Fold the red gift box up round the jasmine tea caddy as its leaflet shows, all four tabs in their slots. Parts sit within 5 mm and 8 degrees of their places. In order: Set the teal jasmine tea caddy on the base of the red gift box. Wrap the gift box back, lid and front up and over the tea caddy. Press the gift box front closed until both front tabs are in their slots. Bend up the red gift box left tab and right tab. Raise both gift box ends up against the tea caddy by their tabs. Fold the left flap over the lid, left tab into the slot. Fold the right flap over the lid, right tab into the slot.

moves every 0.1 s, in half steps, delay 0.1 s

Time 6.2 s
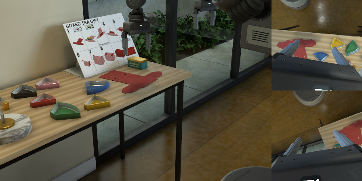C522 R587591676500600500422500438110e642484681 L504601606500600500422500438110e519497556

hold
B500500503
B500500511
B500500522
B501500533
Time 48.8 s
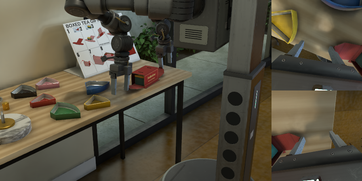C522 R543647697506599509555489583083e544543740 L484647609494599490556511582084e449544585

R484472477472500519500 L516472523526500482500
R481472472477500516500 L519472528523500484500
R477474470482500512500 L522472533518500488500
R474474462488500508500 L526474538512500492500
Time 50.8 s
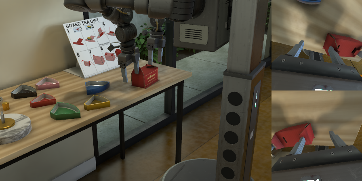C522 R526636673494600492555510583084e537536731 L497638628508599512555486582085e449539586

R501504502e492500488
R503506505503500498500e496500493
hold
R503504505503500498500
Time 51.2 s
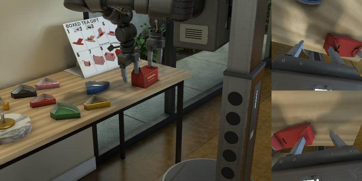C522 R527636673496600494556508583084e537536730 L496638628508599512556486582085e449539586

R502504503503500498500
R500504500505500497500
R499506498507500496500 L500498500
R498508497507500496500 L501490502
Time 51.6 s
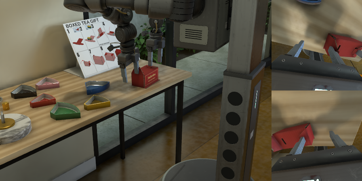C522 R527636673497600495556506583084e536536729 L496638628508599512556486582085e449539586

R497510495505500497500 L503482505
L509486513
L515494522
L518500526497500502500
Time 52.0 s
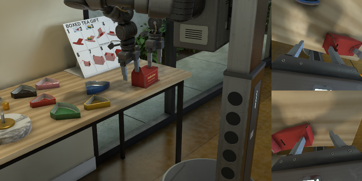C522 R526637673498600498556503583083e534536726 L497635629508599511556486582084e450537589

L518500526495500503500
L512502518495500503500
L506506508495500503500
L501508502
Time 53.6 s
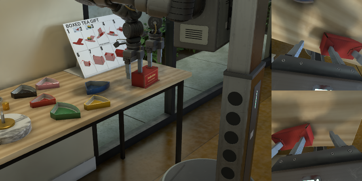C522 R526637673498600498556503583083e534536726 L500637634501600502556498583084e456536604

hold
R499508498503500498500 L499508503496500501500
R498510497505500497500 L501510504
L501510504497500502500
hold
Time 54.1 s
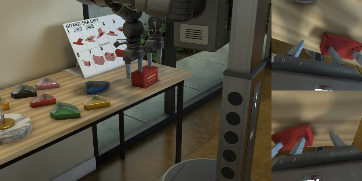C522 R526637673499600499556501583083e533536725 L500637634501600501556499583084e456536605

hold
R498514497 L503514505
R497516495 L503516505
hold
R497516495 L503516505
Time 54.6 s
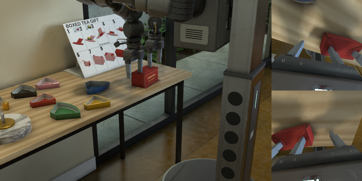C522 R526637673499600499556502583082e533536725 L501637634500600502556498583083e456536605

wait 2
R498508497 L501510502
R500500500499498498500 L500506500
R501496502497498502500
R504492507495500503500 L500504500
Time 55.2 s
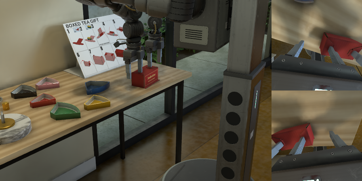C522 R526637672499600498555503583084e533536725 L500637634501600502556498583084e456536605

R507492510493500504500
R508496512493500504500
R506500508495500503500
hold
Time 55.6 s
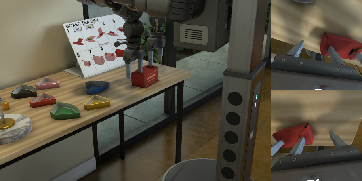C522 R527635674495600493555508583084e537536730 L500637634501600501556499583084e456536605

hold
hold
R497490495485500510500
R494482492470500520500
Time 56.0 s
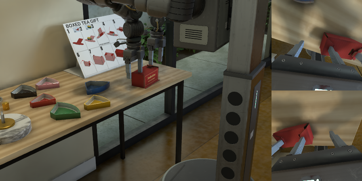C522 R527635674495600492555509583084e538536732 L500637634501600501556499583085e456536605

R494494492460500527500
R494514492458500526500
R493530490464500525500
R492534491472500519500e585588554
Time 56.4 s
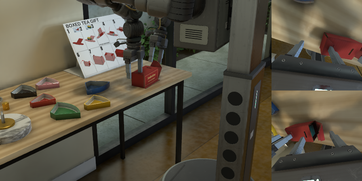C522 R526635672479592467551539576084e553546748 L500637634501600501556499583084e456536605

R496524493483500511500e550552527
hold
hold
hold
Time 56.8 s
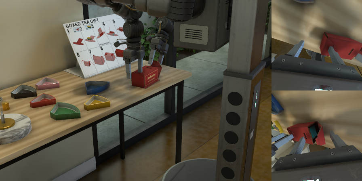C522 R525639671473587458548550572084e564557755 L500637634501600501556499583084e456536605

hold
R500500500498500501466
R499498498495500503500
R496496493492500506500
R492494488490500507500
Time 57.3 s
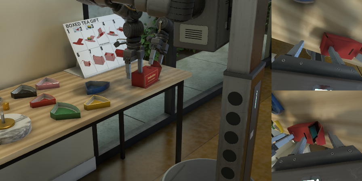C522 R525639671472586457548551571068e566558756 L500637634501600501556499583084e456536605

R488494486490500507500
R488494482490500507500
R487492480490500507500
R487492480492500506500
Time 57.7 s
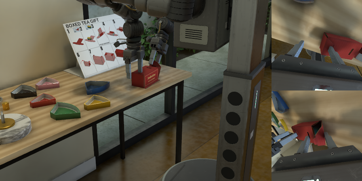C522 R523638668468582452545558568050e568561757 L500637634501600501556499583084e456536605

R488496482
R490500485
hold
hold
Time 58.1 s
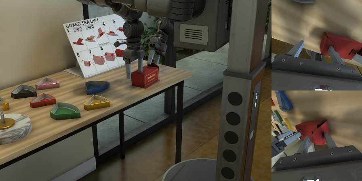C522 R521637665466579449544561566050e567563756 L500637634501600501556499583084e456536605

hold
R498502501498500501487
hold
hold
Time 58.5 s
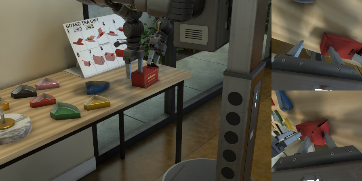C522 R521637664466579449544562566050e567564756 L500637634501600501556499583084e456536605

R499502498
R499502498500500500497
hold
hold
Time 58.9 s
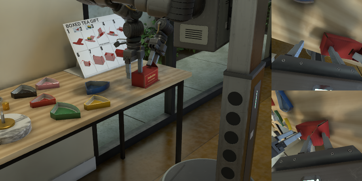C522 R521637664466579449544562566035e567564756 L500637634501600501556499583084e456536605

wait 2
R500500500500500500540
R500500500500500500540
R499500498500500500540
R499502498500500500539
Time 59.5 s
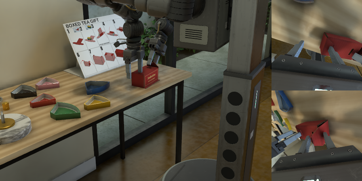C522 R521637664466579449544561566052e567564756 L500637634501600501556499583084e456536605

hold
hold
hold
hold
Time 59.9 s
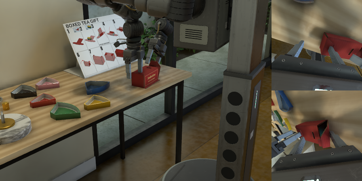C522 R521637664466579449544561566084e567564756 L500637634501600501556499583084e456536605

R507494510503500498500
R518486526510500493500
R530480545518500488500
R539478558526500482500e480414499
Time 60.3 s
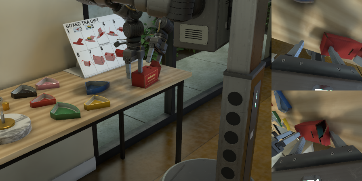C522 R523636667468582452545557568084e567561756 L500637634501600501556499583084e456536605

R547480569533500478500e472400490
R553482578538500474500
R550498577540500473500
R541524564540500473500
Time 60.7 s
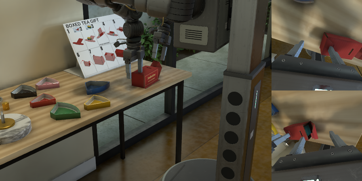C522 R532632681481594472552534578084e563544755 L500637634501600501556499583085e456536605

R529544543533500478500
R516550523525500483500 L500506500
R507540510515500490500
hold
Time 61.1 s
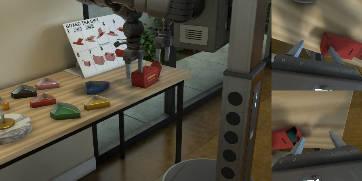C522 R537640689494599491555511583084e554540748 L500637634501600501556499583084e456536605

hold
hold
R492500488
R484498477
R480492470495500503500
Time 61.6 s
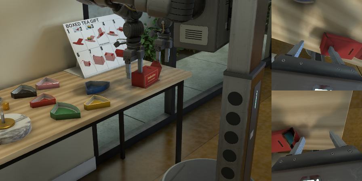C522 R537641688495600493555509583084e550542746 L500637634501600501556499583084e456536605

R478488471492500506500
R480486470492500506500e493494493
R480488470e478486479
R481490472e474490472
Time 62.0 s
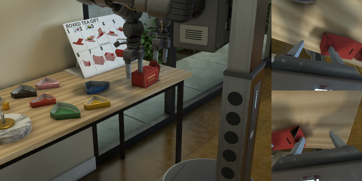C522 R533639682492599488555514582084e547541742 L501637634501600501556499583084e456536605

R483496475e477494477
R484498477e479500476
R484496480
R483492478503500498500
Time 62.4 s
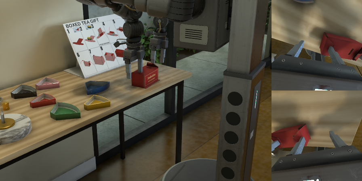C522 R530638677492599488555514582084e543540739 L500637634501600501556499583084e456536605

R481486476505500497500
R488490482505500497500
hold
R500500500
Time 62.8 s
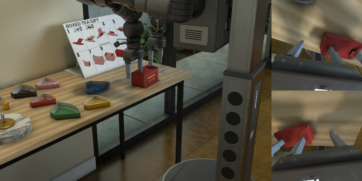C522 R527636673494599491555511582084e538537732 L500637634501600501556498583085e456536605

hold
hold
R501502502502500499500
R503502505503500498500
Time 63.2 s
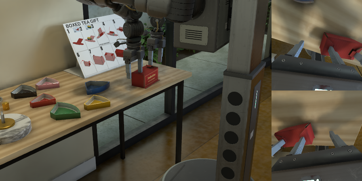C522 R527636673494599491555511582084e538537732 L500637634501600501556499583085e456536605

R503504505505500497500
R501504502505500497500
R499504498505500497500
R499502498505500497500
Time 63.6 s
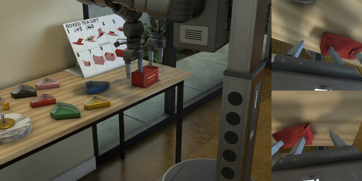C522 R527636674495600494556508583084e537537731 L500637634501600501556499583084e456536605

hold
hold
hold
R501502502
R499504503
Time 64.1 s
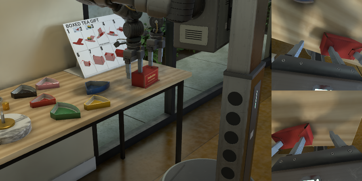C522 R527636674497600496556505583084e536537729 L500637634501600501556499583084e456536605

R498504501502498499500
R498502497503498498500
R497502495
R496504493
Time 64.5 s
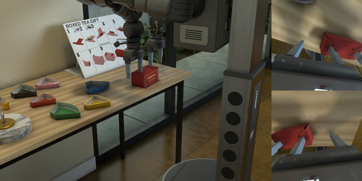C522 R527637674497600497555504583084e535537728 L500637634501600501556499583084e456536605

R496506493501500497500
R496506493503500498500
R497506495
R498506497502500499500
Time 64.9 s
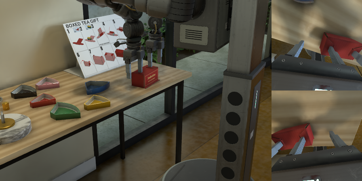C522 R526637673498600498555503583083e534537726 L501637634501600501556499583084e456536605

hold
hold
R503484505 L496484493e501476497
R509460513 L488460482500500500500
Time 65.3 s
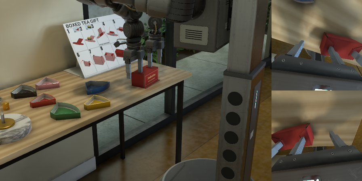C522 R526637672498600498555503583084e534536726 L501637634501600501556499583085e456535605

R522436533497500502500 L476438465505500497500
R534432547492500506500 L470434448510500493500
R535442548490500507500 L468442449512500492500
R527460540492500506500 L473458460510500493500
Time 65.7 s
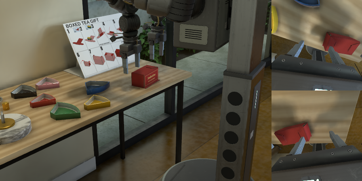C522 R530627678497600496555505583084e541528734 L496627627503600504556495583085e453527593

R516478523495500503500 L484478480
L494492492
L500500500
hold
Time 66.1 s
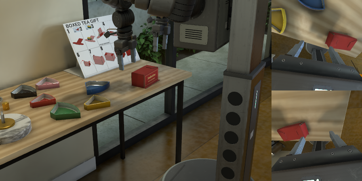C522 R534621683494599492555511583084e550525742 L493621622506599509555490583085e450524579

hold
hold
hold
hold
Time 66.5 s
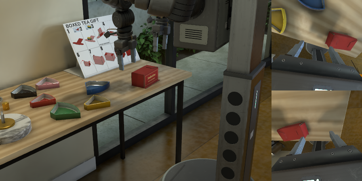C522 R533621683494599492555510583084e550525742 L493621622506599509555490583085e450524579

hold
hold
hold
hold
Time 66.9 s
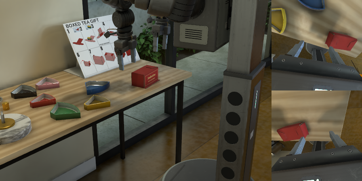C522 R533621683494599492555510583084e550525742 L493621622506599508555490583085e450524579

done
